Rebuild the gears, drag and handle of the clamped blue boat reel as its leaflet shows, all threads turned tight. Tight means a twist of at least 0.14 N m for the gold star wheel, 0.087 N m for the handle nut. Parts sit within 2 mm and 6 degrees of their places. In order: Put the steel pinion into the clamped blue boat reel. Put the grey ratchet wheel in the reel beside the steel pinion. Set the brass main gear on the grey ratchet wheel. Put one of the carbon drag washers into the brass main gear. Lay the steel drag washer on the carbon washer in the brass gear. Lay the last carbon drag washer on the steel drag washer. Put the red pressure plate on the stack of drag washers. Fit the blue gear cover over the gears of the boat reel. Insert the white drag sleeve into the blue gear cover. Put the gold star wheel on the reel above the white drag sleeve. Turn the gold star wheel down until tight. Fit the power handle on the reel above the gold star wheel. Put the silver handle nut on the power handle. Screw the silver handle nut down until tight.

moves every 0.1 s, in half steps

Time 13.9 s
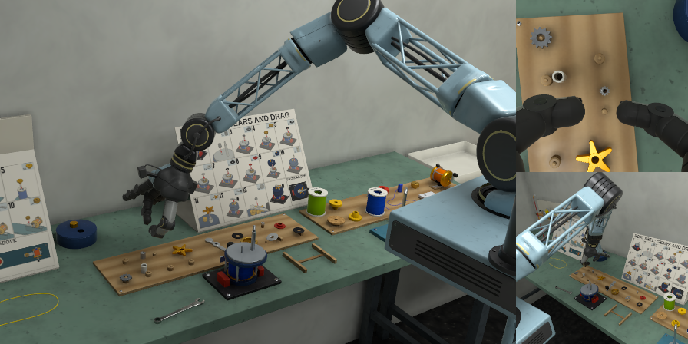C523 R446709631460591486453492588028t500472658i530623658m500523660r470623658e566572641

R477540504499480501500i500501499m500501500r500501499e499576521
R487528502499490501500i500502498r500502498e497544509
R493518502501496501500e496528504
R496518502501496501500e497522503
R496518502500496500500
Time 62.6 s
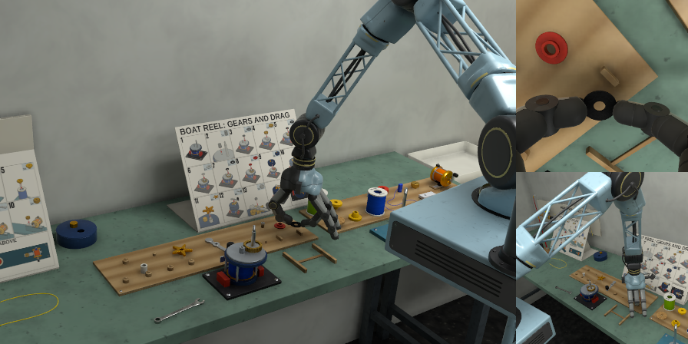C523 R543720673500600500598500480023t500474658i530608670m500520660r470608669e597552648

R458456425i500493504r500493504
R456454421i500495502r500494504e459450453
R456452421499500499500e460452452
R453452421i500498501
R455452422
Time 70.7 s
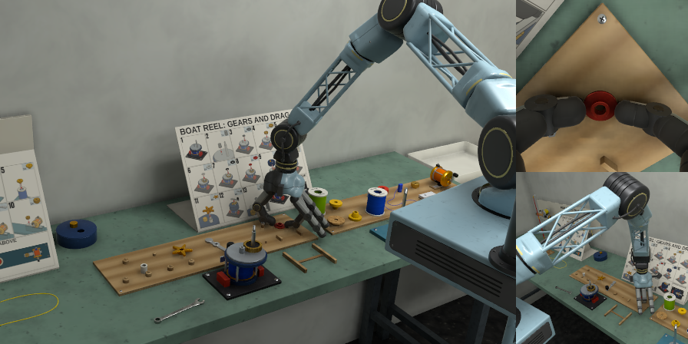C523 R533730688500600500598500480025t500473658i530625657m500522660r470624657e595569655

Ri500493506r500493506
R500496500t500503499i500493506m500495498r500493506
R501486499i500492506r500492506
R498478493i500492506r500492506
R495474485t500504499i500492506r500492505
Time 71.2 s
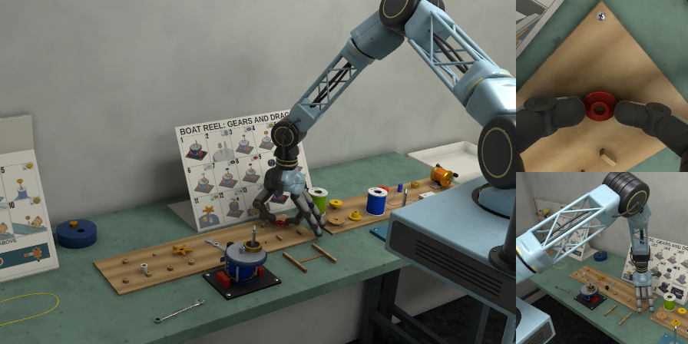C523 R533727687500600500598500480025t500473658i530613666m500521660r470613667e595567654

R489470465i500492505r500492505
R482464443
R479456423i500497502r500493504
R476450415i500496502r500494503
R473448412e469436454
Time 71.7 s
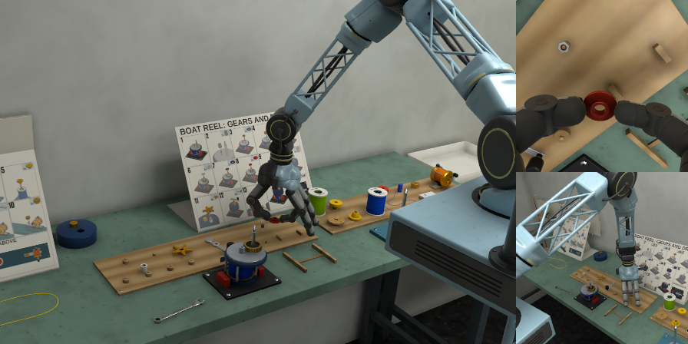C523 R527716669500600500598500480025t500473658i530605672m500521660r470602672e590554647

R473450412i500498501r500497502e468438452
R474450410i500497501r500498501
R474450410
R473448412
R473448412
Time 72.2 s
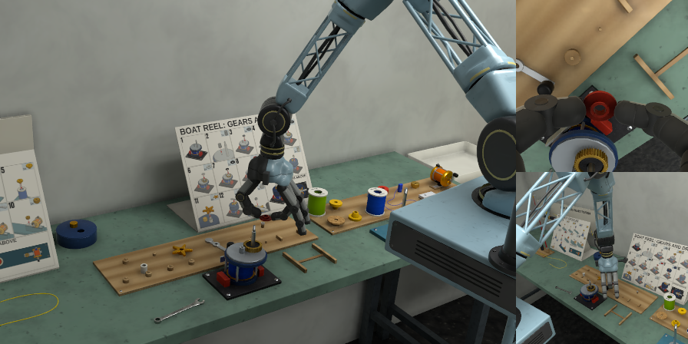C523 R521704647500600500598500480025t500473658i530601673m500521660r470600674e583538633

R474450410
R476450412e481452447
R477456419e484458450
R479466431e486470459
R487490455
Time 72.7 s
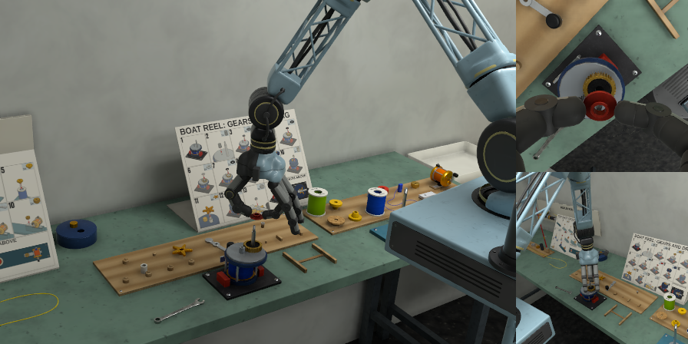C523 R514691624500600500598500480025t500473658i530601673m500521660r470600674e578526619

R494512480
R497516494
hold
hold
hold
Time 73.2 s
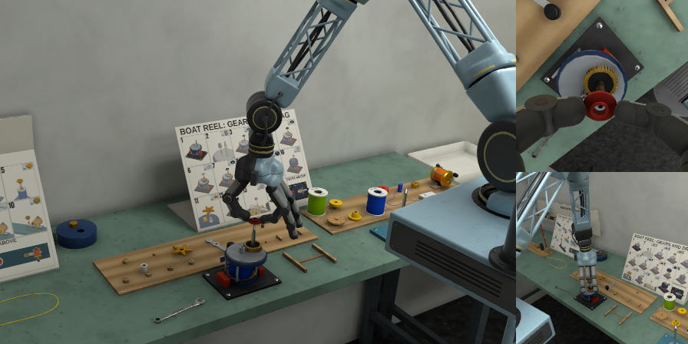C523 R514693622500600500598500480025t500473658i530601673m500521660r470600674e575527618

R500508494
R500514489
R501518490
R500520497
R500522500
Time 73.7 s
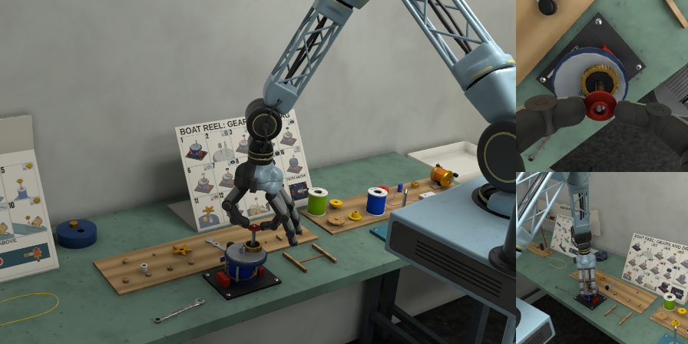C523 R513698620500600500598500480025t500473658i530601673m500521660r470600674e573529618

R500524500
R500532500
R500542500
R500540500
R501532499t500503498i500499500m500496499
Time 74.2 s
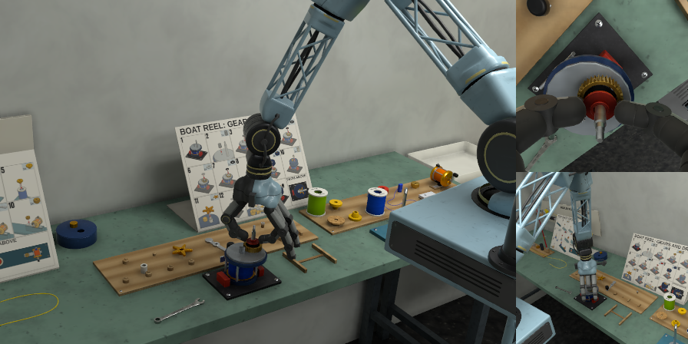C523 R513706621500600500598500480025t500473658i530601673m500521660r470600674e567535620

R503516500t500501500i500499500m500499500
R500504500t500499500i500501500m500501500
Ri500501500
Rm500501500
Rt500498500m500502500
Rt500496500m500503500
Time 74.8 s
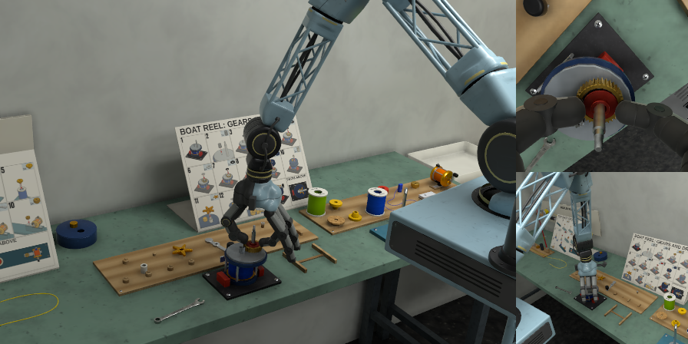C523 R513708620500600500598500480028t500472658i530601673m500523660r470600674e566536620

Rt500496501
Rt500496501
hold
Rt500497501
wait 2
R500482500t500495501i500504498m500504500r500505498
R500460500t500491500i500514492m500508500r500514492
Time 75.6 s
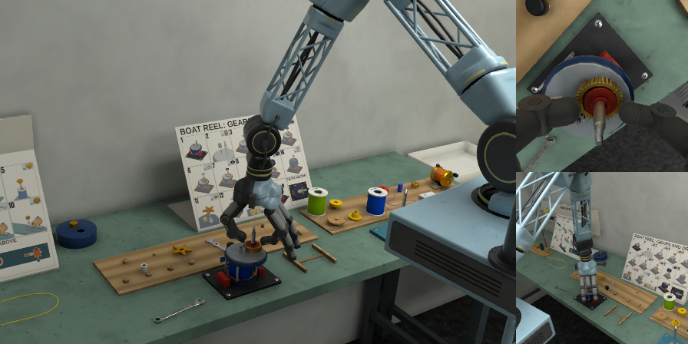C523 R513706620500600500598500480036t500467659i530603672m500526660r470603673e567535620

R500438500t500491503i500516490m500511503r500518489
R501426501t500491508i500515489m500512508r500515490e542452487
R497422503t500492512i500511491m500512512r500511491
R489426503500496500500t500490515i500508493m500512515r500506494
R466440510504488501500t500489511i500505496m500511511r500505496
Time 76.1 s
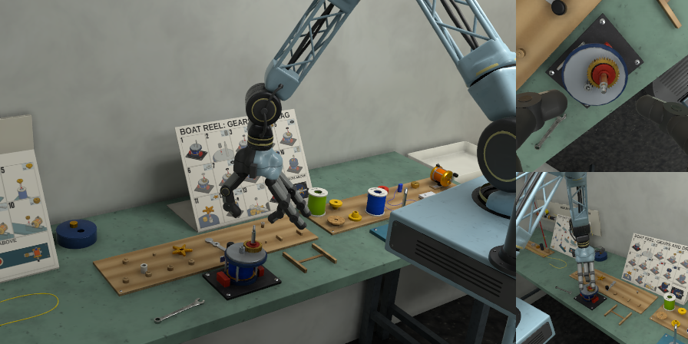C523 R512688621500600500598500481066t500454670i530622659m500544672r470619662e578523617

R441460516507480504500t500489506i500503498m500510506r500503497
R417490521510474504500t500489502m500510502
R408514526513470504500t500489500m500510500r500505496
R403526525513468507500t500489499m500511500r500508493
R403528525514468508500t500489499m500512500e442544495
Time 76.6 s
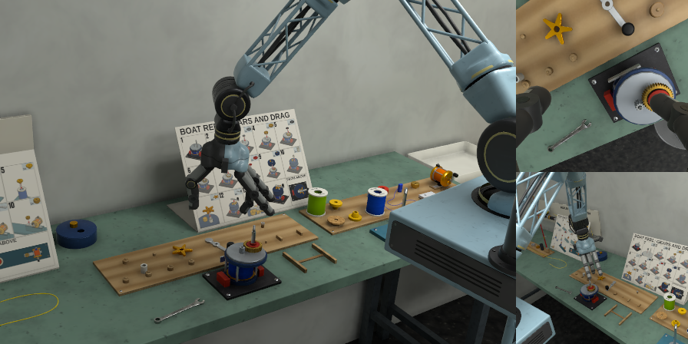C523 R489687627494599510599505509102t500436676i530625657m500561678r470623659e570529617

R405528526514468508500t500490499m500511500r500504496e442546492
R405528526514468508500e446548496
R405528526514468508500t500496500e449552499
R406528528514466508500e450554498
R405530526514466508500
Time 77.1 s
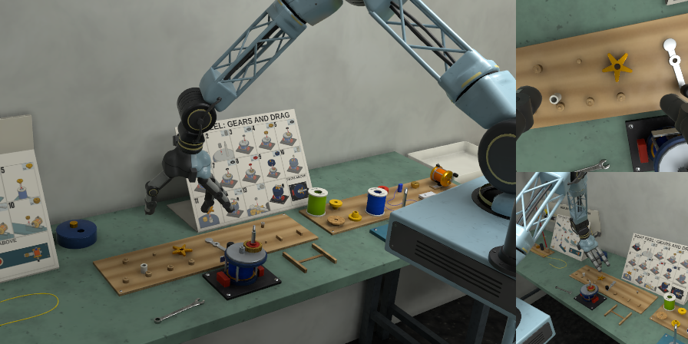C523 R463694635485597518591507540119t500428676i530625657m500570678r470625657e556543617

R403530528514468508500
R403528528514468508500
R405528526514468508500
R405528526514468508500
R403528528514468508500
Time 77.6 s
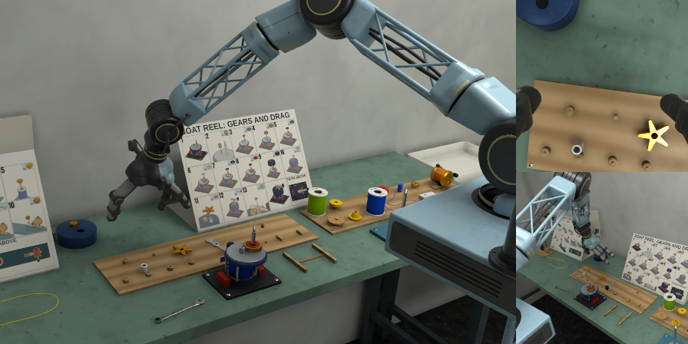C523 R436701642474594523575505566120t500427676i530625657m500570678r470625657e545562619

R405530529514468508500e463574496
R406530528514468508500
R405528526514468508500
R405528529513468509500
R408528529513468509500
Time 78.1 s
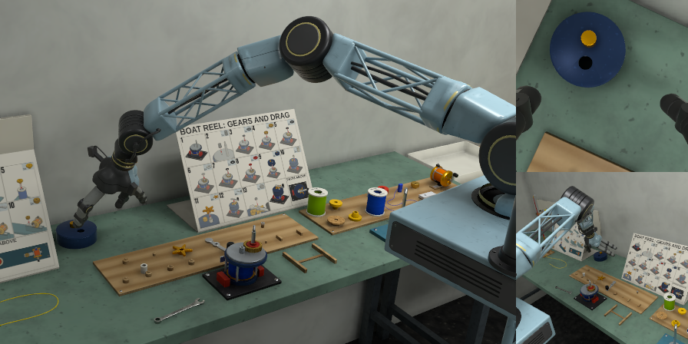C523 R410708650462589524551499586120t500427676i530625657m500570678r470625657e537586619

R415528524513470509500
R434526518512478508500
R457524512507486507500
R476522508
R489524503503496503500
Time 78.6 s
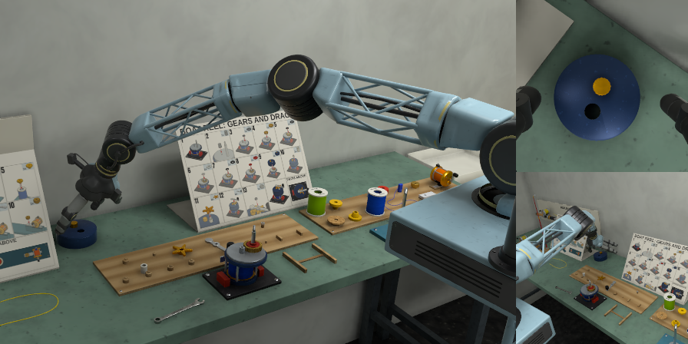C523 R397715654455586523538495592120t500427676i530625657m500570678r470625657e532607616

R494524500
R497520500
R500514500
hold
hold
hold
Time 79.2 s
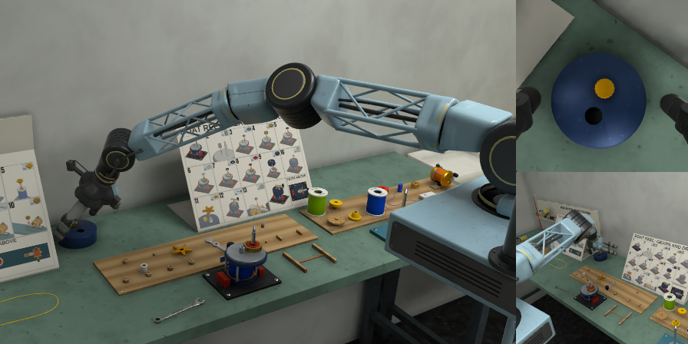C523 R397719654454586524537494593120t500427676i530625657m500570678r470625657e531611615

hold
R499508501
R497518503
R497522500
R500520500
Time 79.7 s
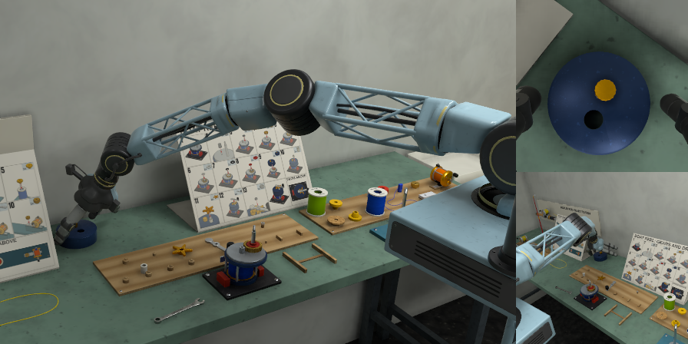C523 R396722654455586523537494593120t500427676i530625657m500570678r470625657e531615614

R500518500
R500516500
R500510500
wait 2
Rt500507500m500497500
Rt500508500m500496500
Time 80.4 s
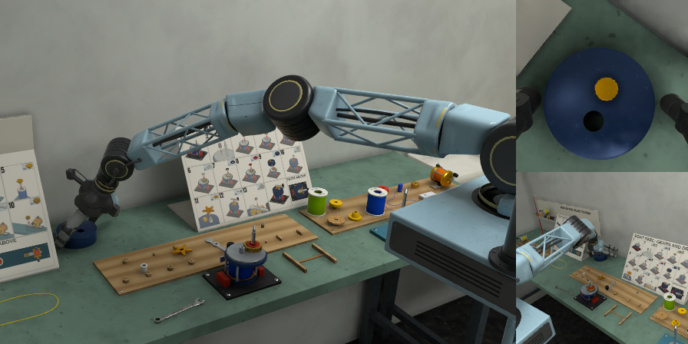C523 R396725654454586524537494593119t500427676i530625657m500570678r470625657e530618613

R500500500m500496500
Rt500502500m500495500
Rm500495500
Rt500501500m500495500
Rt500502500m500495500
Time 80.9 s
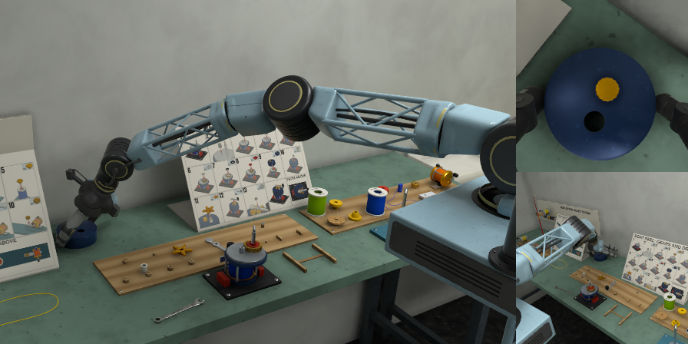C523 R396725654454586524537494593104t500434676i530625657m500561678r470625657e530618613

Rt500504500m500495500
Rt500504500m500499500
Rt500502500m500495500r500499501
Rt500508501i500497503m500486500r500495505
Rt500514501i500493506m500476499r500493506
R500494500t500516501i500491507m500476499r500493506
R501486499t500518500i500490508m500475498r500492506
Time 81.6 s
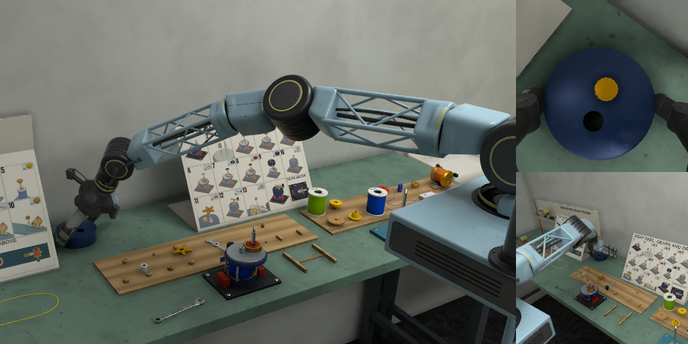C523 R396725654454586524537494593100t500435676i530617664m500558678r470619662e530617613

R504478498i500493505m500475498r500492506
R513476498500496500500i500496503r500492506
R528474493500490500500r500492505e521440533
R549474485499484501500r500492505
R567472481499478501500r500493504
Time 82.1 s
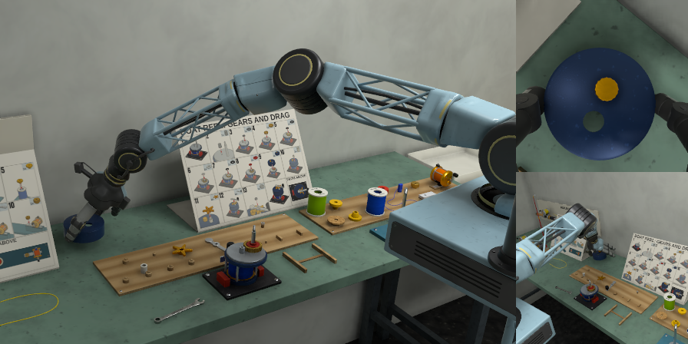C523 R404718651452585520529494595099t500436676i530608670m500559678r470606671e535604620

R583470476499472499500r500492504
R591466473499470499500
R595464468499468499500i500499500r500494503
R598464468499466499500r500494503e586434561
R597464470499466499500
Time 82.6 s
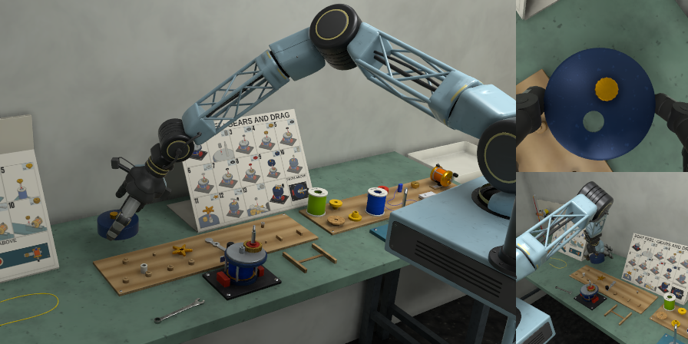C523 R426711644449585508504494600099t500436676i530607671m500559678r470598675e554581635

R597462470497468500500i500496502
R597464470497468500500i500493504
R597464470499466499500
R595464468499466499500i500495503
R595464468496466499500e614508557
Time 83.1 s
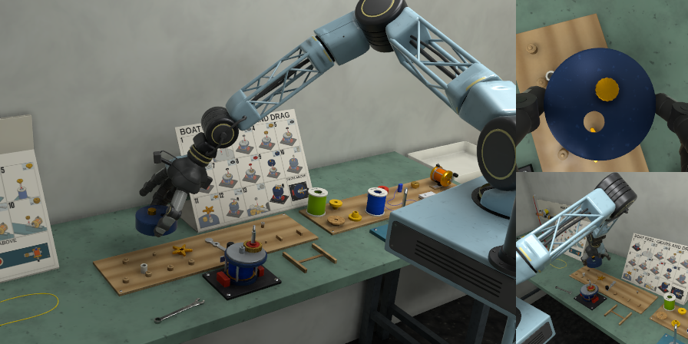C523 R455700635449586491472493596099t500436676i530600674m500559678r470595676e580572650

R594464470496466499500e614514551
R594464470497466500500e613518545
R594464470499466499500e613522540
R595462468499466499500e610524534
R594464470497466500500e607524529
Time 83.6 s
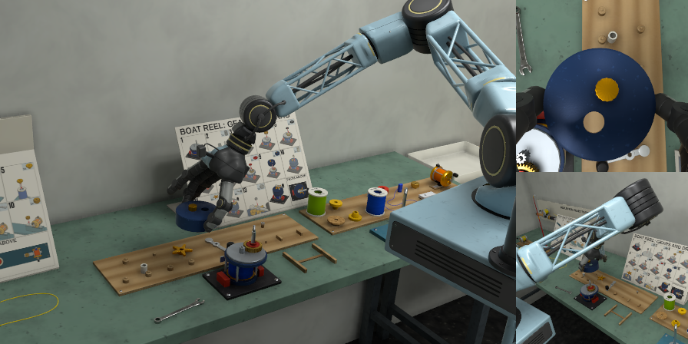C523 R481691626455586476444494583100t500436676i530599675m500559678r470595676e609574660

R595464471497466500500
R595464471497468500500
R591466470499468499500
R582470473499470499500
R567480478499476499500e562516503
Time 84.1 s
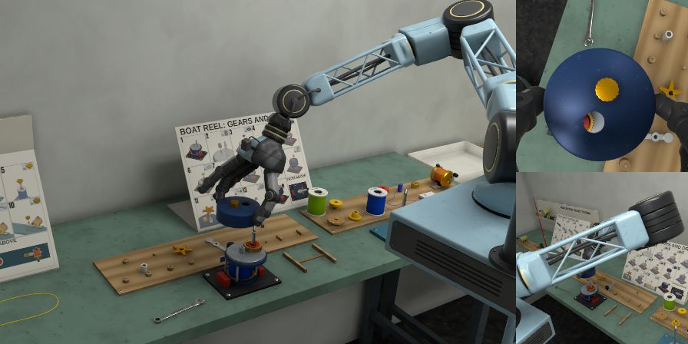C523 R503683619462586465425493566100t500436676i530599675m500559678r470595676e633577663

R541502486496484499500e533518503
R517516494e507520504
R503514497499496499500e497512503
R500504500e499506501
hold
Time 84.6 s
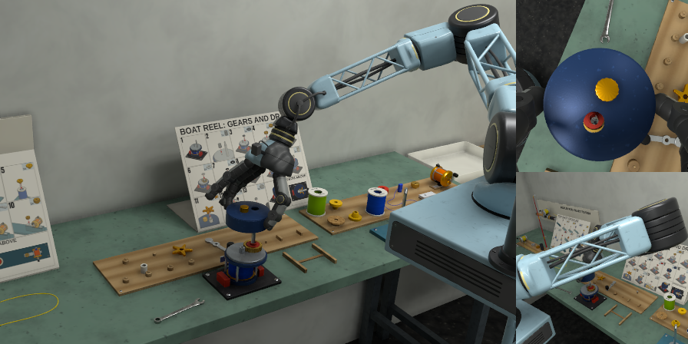C523 R509685617465586461420495560100t500436676i530599675m500559678r470595676e638580664

hold
R500510508500502500500
R502522513
R502526510500502500500
R502524504
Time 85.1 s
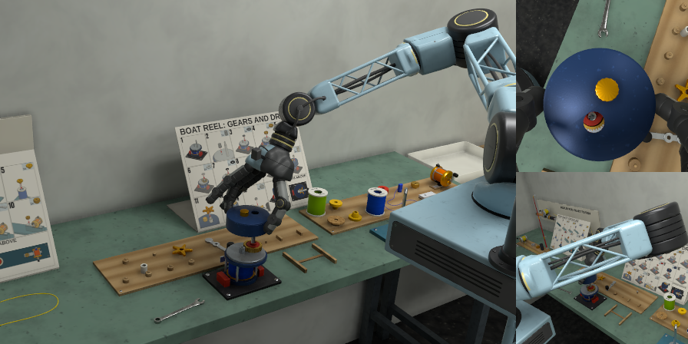C523 R509688619465586462421495561100t500436676i530599675m500559678r470595676e638582664

R500522500
R500522500
R500528500
R501532499
R501536499
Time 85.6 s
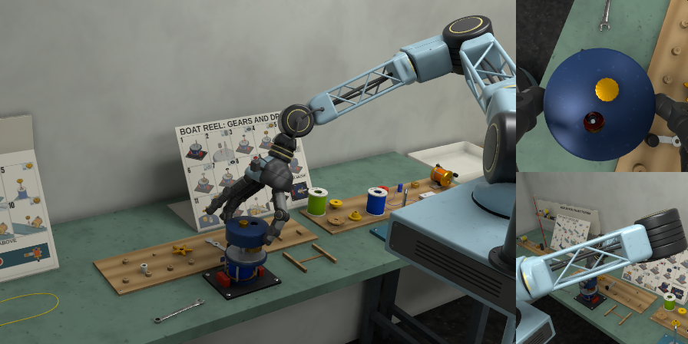C523 R509696619465586462421495561100t500436676i530599675m500559678r470595676e636587665

R501536501
R501538501e487512502
R500536500e487514502
R499534499
R500530500t500513500m500481499
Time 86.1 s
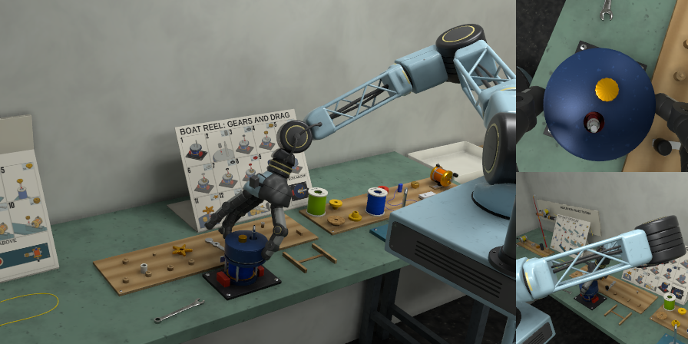C523 R509706619465586462421495561100t500436676i530599675m500559678r470595676e634592666

R500516500t500504500m500493500
Rt500499500m500501500
hold
Rm500501500
Rt500499500
Rt500499501m500501501
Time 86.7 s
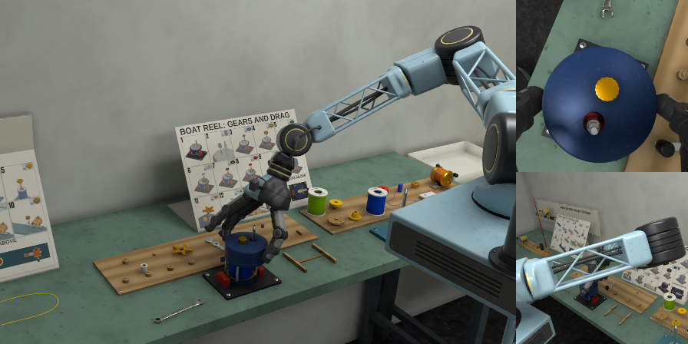C523 R509708619465586462421495561105t500433676i530599675m500561678r470595676e633594666

hold
hold
Rt500498500i500508495m500502500r500510495
Rt500495500i500514491m500506500r500517491
R500496500i500515490m500507499r500519489
R500478500t500496499i500516489r500516489
